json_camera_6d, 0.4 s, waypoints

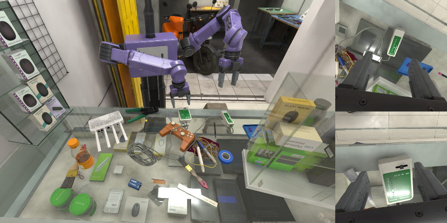R 76 -45 863, 14 73 67, 98 -20 1, 75. L 294 -137 754, 5 85 53, 97 -16 17, 60. Base. Camera 1608, -1 -74 -67
{"right": {"position": [0.076, -0.045, 0.863], "rotation": [-0.137, -0.657, 0.742, 0.980, -0.199, 0.006], "gripper": 0.075}, "left": {"position": [0.294, -0.137, 0.754], "rotation": [-0.223, -0.506, 0.833, 0.974, -0.156, 0.166], "gripper": 0.060}, "base": [0.000, 0.000, 0.000]}

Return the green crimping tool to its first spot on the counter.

{"right": {"position": [0.023, -0.061, 0.853], "rotation": [-0.610, -0.505, 0.611, 0.786, -0.484, 0.385], "gripper": 0.075}, "left": {"position": [0.294, -0.137, 0.754], "rotation": [-0.223, -0.506, 0.833, 0.974, -0.156, 0.165], "gripper": 0.060}, "base": [0.000, 0.000, 0.000]}
